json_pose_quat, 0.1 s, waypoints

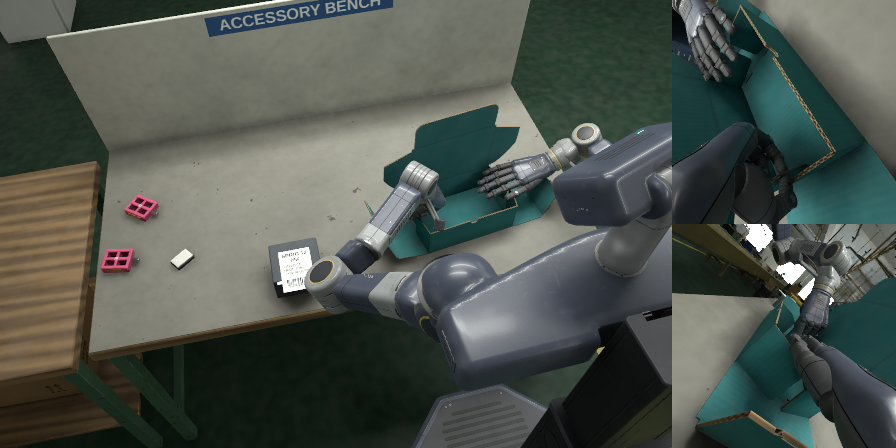R 523 -141 21, 6 41 -91, -12 91 41, 27, tips 47 106 75, 26 143 97, 4 153 102, -17 145 97, -40 123 85. L 519 116 38, 26 37 -89, -27 92 30, 0, tips 18 -37 107, 20 -52 106, 7 -45 63, -10 -43 56, -22 -41 51. Base. Camera -312 444 1172, 60 -8 -79, -22 -97 -6
{"right": {"position": [0.523, -0.141, 0.021], "rotation": [0.041, -0.051, 0.975, 0.211], "gripper": 0.027, "thumb": [0.047, 0.106, 0.075], "index": [0.026, 0.143, 0.097], "middle": [0.004, 0.153, 0.102], "ring": [-0.017, 0.145, 0.097], "little": [-0.040, 0.123, 0.085]}, "left": {"position": [0.519, 0.116, 0.038], "rotation": [0.156, -0.111, 0.966, 0.174], "gripper": 0.000, "thumb": [0.018, -0.037, 0.107], "index": [0.020, -0.052, 0.106], "middle": [0.007, -0.045, 0.063], "ring": [-0.010, -0.043, 0.056], "little": [-0.022, -0.041, 0.051]}, "base": [0.000, 0.000, 0.000]}

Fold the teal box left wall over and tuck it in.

{"right": {"position": [0.522, -0.143, 0.013], "rotation": [0.051, -0.043, 0.977, 0.204], "gripper": 0.031, "thumb": [0.051, 0.103, 0.078]}, "left": {"position": [0.538, 0.114, 0.034], "rotation": [0.163, -0.079, 0.968, 0.175], "thumb": [0.019, -0.058, 0.092], "index": [0.023, -0.035, 0.095], "little": [-0.021, -0.040, 0.051]}}
